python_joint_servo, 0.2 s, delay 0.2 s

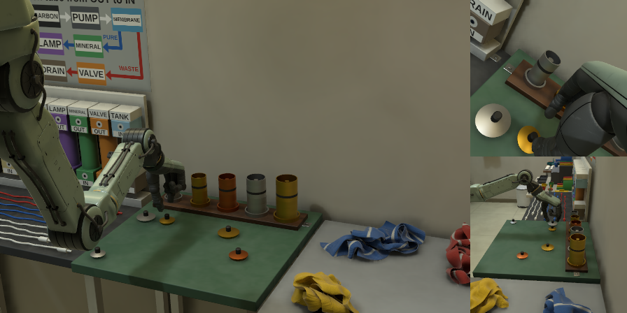R joints -22 19 90 -5 -70 8, 672 240 66, 4 1 -100, 97 25 4, 19, tips 19 30 149, 20 83 150, 8 52 89, -13 48 80. Torso joints 672. Base. Camera -595 -1107 895, 71 61 -36, 64 -77 -4
arm.servo_j([-0.383, 0.334, 1.567, -0.092, -1.218, 0.134])
arm.gripper.move(0.019)
arm.move_thumb(0.019, 0.030, 0.149)
arm.move_index(0.020, 0.083, 0.150)
arm.move_middle(0.008, 0.052, 0.089)
arm.move_ring(-0.013, 0.048, 0.080)
torso.move(0.672)
base.move(0.000, 0.000, 0.000)

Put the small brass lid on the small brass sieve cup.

arm.servo_j([-0.384, 0.325, 1.544, -0.092, -1.188, 0.138])
